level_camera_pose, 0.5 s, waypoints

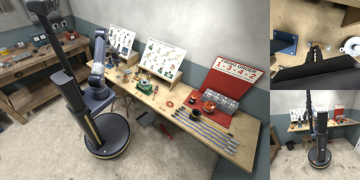R -214 896 1259, 5 98 21, 98 0 -20, 8. Base. Camera 1771, 0 73 69, 100 0 0
R446724565505598521598500480008 B500500500

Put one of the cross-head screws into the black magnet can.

R443695575501599517580509441000
